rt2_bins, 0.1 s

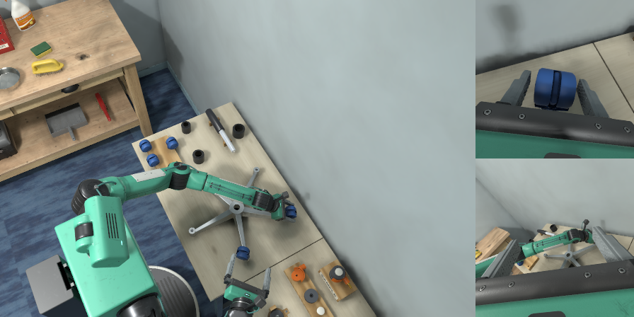R 429 -246 531, 66 71 -22, 64 -70 -32, 110. L 817 -37 47, 66 -38 -65, -50 -86 0, 70. Base. Camera 182 -493 1781, 28 41 -87, 86 -51 4

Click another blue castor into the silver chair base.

0 128 128 128 128 128 128 0 128 128 129 128 128 128 92 128 128 128
